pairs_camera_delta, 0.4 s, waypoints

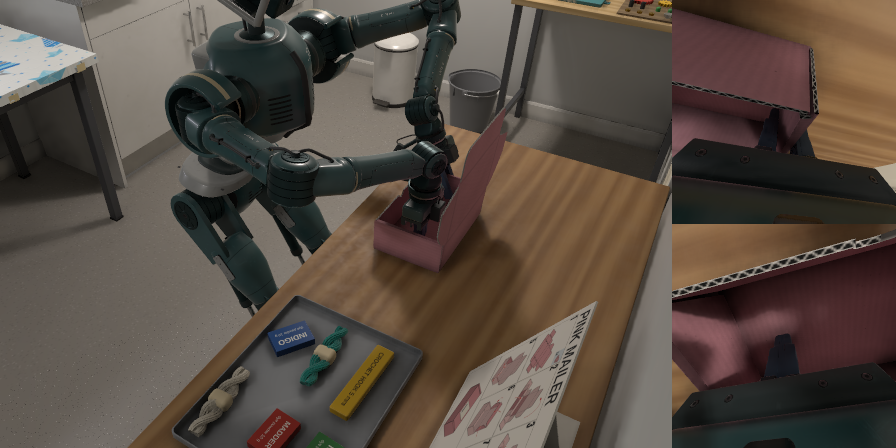R 184 35 1338, 0 78 62, 53 -53 66, 0. L 272 -78 1439, 38 85 36, 53 -52 67, 15. Base. Camera 1682, 0 -78 -63

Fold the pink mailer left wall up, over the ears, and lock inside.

R: position x=-1 y=+7 z=+5 rotation rx=-0.1 ry=-0.1 rz=+0.2 grip=+1 | L: position x=+2 y=-1 z=+0 rotation rx=+0.8 ry=+0.3 rz=-0.4 grip=-8 | base forward=+0 left=+0 turn_left=+0.0
